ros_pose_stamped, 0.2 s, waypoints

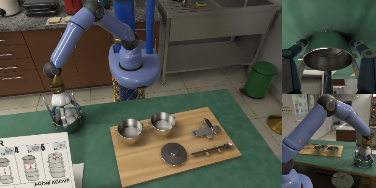R 480 -376 35, 33 5 -94, 40 90 19, 123, tips 0 -70 146, 60 35 147, -60 35 147. Base. Camera 1197 -156 800, -73 14 -67, 19 98 0
pose: {position: {x: 0.4801, y: -0.3757, z: 0.0351}, orientation: {x: 0.216, y: 0.961, z: 0.063, w: 0.160}}
gripper: {position: 0.1235}
thumb: {thumb_x: 0.0000, thumb_y: -0.0702, thumb_z: 0.1465}
index: {index_x: 0.0603, index_y: 0.0346, index_z: 0.1466}
middle: {middle_x: -0.0601, middle_y: 0.0349, middle_z: 0.1466}
base: {forward: 0.0000, left: 0.0000, turn_left: 0.000}

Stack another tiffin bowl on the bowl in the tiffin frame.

pose: {position: {x: 0.4802, y: -0.3757, z: 0.0534}, orientation: {x: 0.216, y: 0.961, z: 0.063, w: 0.160}}
gripper: {position: 0.1334}
thumb: {thumb_x: 0.0000, thumb_y: -0.0752, thumb_z: 0.1465}
index: {index_x: 0.0653, index_y: 0.0376, index_z: 0.1466}
middle: {middle_x: -0.0651, middle_y: 0.0378, middle_z: 0.1466}
base: {forward: 0.0001, left: 0.0000, turn_left: 0.000}
